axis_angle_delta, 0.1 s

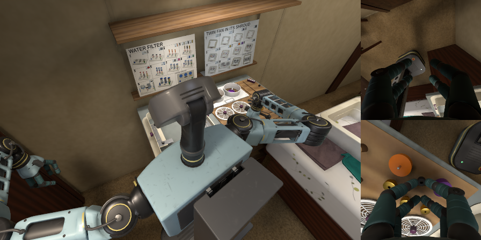R 201 -562 37, 8 2 -100, -30 95 0, 11, tips 18 -12 131, 19 15 131, -19 7 129, -19 -8 129. L 453 444 178, -9 -15 -98, 86 -50 0, 33, tips 18 25 131, 19 -25 131, -19 -25 131, -19 25 131. Base. Camera -153 162 828, 59 -38 -72, -59 -81 -6

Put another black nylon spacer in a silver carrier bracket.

right position: 2.5 3.8 3.5; rotation: 0.00 0.03 1.00 9.5; gripper: 0.0; thumb: 0.0 0.5 -0.1; index: 0.0 -0.6 -0.2; middle: 0.0 -0.1 0.0; ring: 0.0 0.1 0.0
left position: 0.0 0.0 0.0; rotation: -1.00 -0.09 0.01 0.1; gripper: 3.3; index: 0.0 0.0 0.0; middle: 0.0 0.0 0.0; ring: 0.0 0.0 0.0
base: 0.0 0.0 0.0
